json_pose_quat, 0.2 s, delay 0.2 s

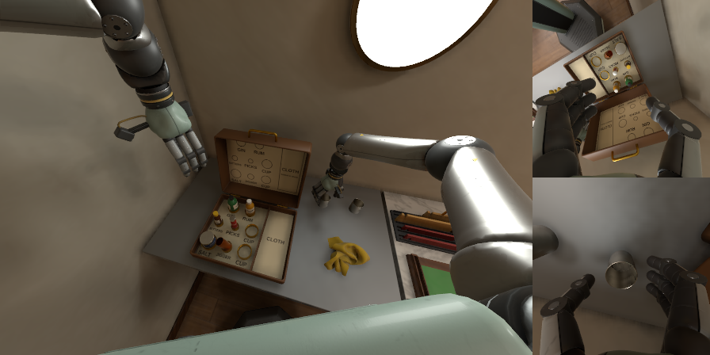R 590 -364 73, 0 0 -100, -4 100 0, 76, tips 0 -49 145, 23 44 146, 0 45 146, -23 46 146. L 504 149 458, 0 0 -100, 81 59 0, 73, tips 0 46 145, 23 -44 146, 0 -45 147, -23 -44 146. Base. Head -8 48. Camera 134 -12 766, 66 -9 -75, -14 -99 0
{"right": {"position": [0.590, -0.364, 0.073], "rotation": [0.000, -0.018, 1.000, 0.000], "gripper": 0.076, "thumb": [0.000, -0.049, 0.145], "index": [0.023, 0.044, 0.146], "middle": [0.000, 0.045, 0.146], "ring": [-0.023, 0.046, 0.146]}, "left": {"position": [0.504, 0.149, 0.458], "rotation": [0.003, 0.454, 0.891, -0.001], "gripper": 0.073, "thumb": [0.000, 0.046, 0.145], "index": [0.023, -0.044, 0.146], "middle": [0.000, -0.045, 0.147], "ring": [-0.023, -0.044, 0.146]}, "base": [0.000, 0.000, 0.000], "head": [-0.136, 0.838]}

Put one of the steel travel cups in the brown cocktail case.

{"right": {"position": [0.589, -0.363, 0.052], "rotation": [0.001, -0.018, 1.000, 0.000], "gripper": 0.064, "thumb": [0.000, -0.044, 0.145], "index": [0.023, 0.036, 0.146], "middle": [0.000, 0.037, 0.146], "ring": [-0.023, 0.038, 0.146]}, "left": {"rotation": [0.003, 0.454, 0.891, -0.002], "index": [0.023, -0.045, 0.146], "middle": [0.000, -0.045, 0.146]}}
